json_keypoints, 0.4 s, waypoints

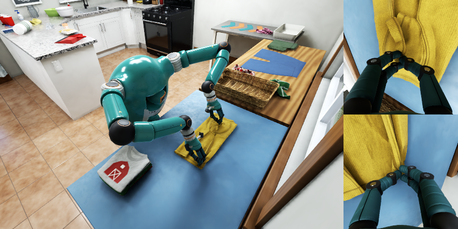R 554 -100 809, 47 -1 -89, 89 0 47, 0, tips 0 -6 145, 12 4 147, -12 5 147. L 481 207 825, 47 0 -88, -88 0 -47, 0, tips 0 5 145, 12 -6 147, -12 6 143. Base. Camera 799 -546 1574, -52 54 -66, 74 68 -3
{"right": {"points": [498.5, -99.5, 915.6, 545.4, -100.2, 804.8, 563.1, -100.3, 814.1], "thumb": [0.0, -6.2, 145.1], "index": [11.5, 4.4, 146.6], "middle": [-11.5, 5.1, 147.1]}, "left": {"points": [424.1, 206.8, 930.9, 472.1, 206.9, 820.5, 489.7, 206.9, 830.0], "thumb": [0.0, 4.8, 145.3], "index": [11.5, -6.4, 147.1], "middle": [-11.5, 6.1, 143.2]}, "base": [0.0, 0.0, 0.000]}

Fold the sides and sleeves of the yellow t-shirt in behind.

{"right": {"points": [499.6, -99.4, 918.9, 533.3, -99.9, 802.9, 558.7, -100.1, 813.5], "thumb": [0.0, -20.2, 145.1], "index": [11.5, 19.5, 146.6], "middle": [-11.5, 19.2, 146.1]}, "left": {"points": [426.8, 206.2, 934.1, 461.4, 206.2, 818.4, 486.0, 206.2, 828.8], "thumb": [0.0, 19.8, 145.2], "index": [11.5, -19.4, 146.1], "middle": [-11.5, -18.2, 146.2]}, "base": [-0.1, 0.0, 0.000]}
